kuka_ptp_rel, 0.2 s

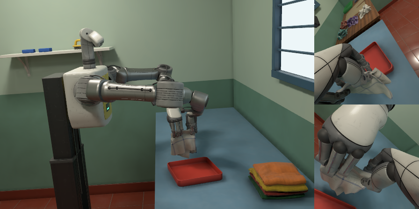R joints 79 47 -83 111 105 -40 -31, 550 6 969, -1 7 -100, -17 98 7, 0, tips 18 45 133, 25 61 135, 7 62 135, -12 57 131. L joints 76 49 -90 135 47 -48 38, 461 -11 969, 6 5 -100, -24 97 3, 1, tips 18 -45 133, 24 -62 134, 6 -63 134, -11 -60 132. Torso joints 765. Base. Camera 410 -1550 1482, -2 98 -22, 100 0 -7

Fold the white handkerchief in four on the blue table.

R: PTP_REL {A1 0.25, A2 -1.60, A3 -0.26, A4 -0.22, A5 -1.18, A6 1.34, A7 1.95}
R: GRIP(0.0)
L: PTP_REL {A1 -0.09, A2 2.46, A3 -0.42, A4 1.19, A5 0.96, A6 0.72, A7 -1.49}
L: GRIP(0.1)
